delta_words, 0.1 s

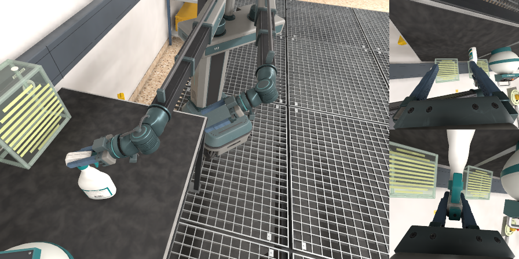R -341 589 348, -93 36 -8, 8 0 -100, 24. L 66 633 555, -83 55 -10, 12 0 -99, 80. Camera 1662, 3 78 63, 100 -3 0

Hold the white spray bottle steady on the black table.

R right 5 up 7 away 1 tipleft 2 close 24 L right 0 tipaway 0
